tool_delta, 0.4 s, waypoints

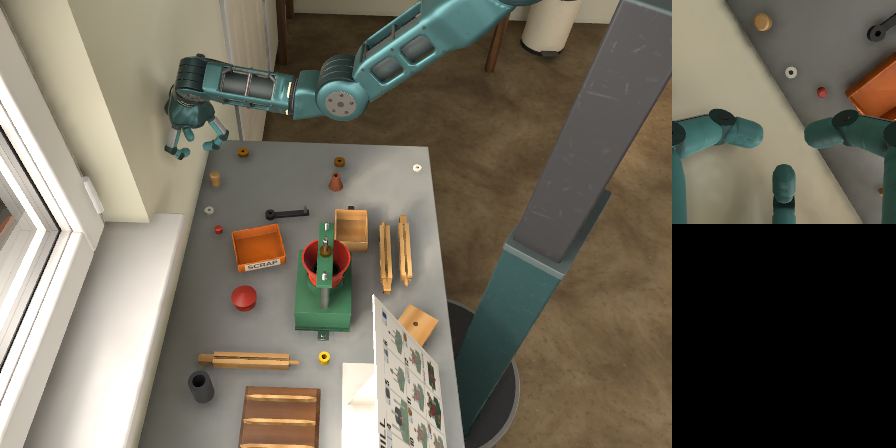R -285 830 879, -8 100 1, 47 4 -88, 36, tips 0 -26 136, 22 13 136, -23 13 136. Base. Camera 1042, 2 78 63, 100 -3 0

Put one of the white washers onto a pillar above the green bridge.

R506505603500500500501t500500500i500500500m500500500 B500500500
